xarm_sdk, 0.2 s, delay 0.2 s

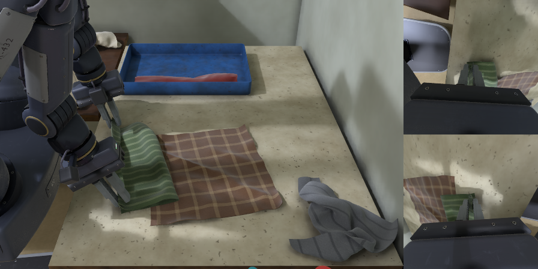R 305 -105 25, 43 -5 -90, -90 -8 -42, 11. L 278 159 31, 25 -3 -97, 97 7 24, 11. Base. Camera 398 -712 611, 9 80 -59, 99 -11 0
right.set_servo_cartesian([305.0, -105.4, 25.3, -155.0, -4.7, -87.2])
right.set_gripper_position(86)
left.set_servo_cartesian([278.3, 159.0, 31.3, 165.9, 2.5, 93.7])
left.set_gripper_position(81)
base.move(0.0, 0.0, 0.0)

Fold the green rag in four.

right.set_servo_cartesian([302.9, -105.4, 24.5, -155.1, -4.7, -87.2])
right.set_gripper_position(173)
left.set_servo_cartesian([277.7, 157.7, 27.4, 168.1, 2.1, 93.7])
left.set_gripper_position(170)
